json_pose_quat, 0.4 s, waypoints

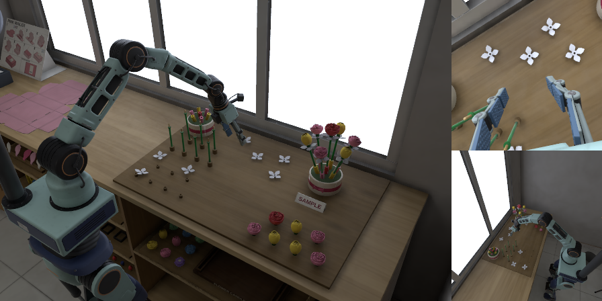R 682 -170 157, 32 -12 -94, -30 -95 2, 78. Base. Camera -507 -971 1152, 65 47 -60, 56 -83 -3
{"arm": {"position": [0.682, -0.170, 0.157], "rotation": [0.037, 0.973, -0.148, 0.172], "gripper": 0.078}, "base": [0.000, 0.000, 0.000]}

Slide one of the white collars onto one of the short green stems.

{"arm": {"position": [0.758, -0.219, 0.070], "rotation": [0.046, 0.957, -0.183, 0.220]}}
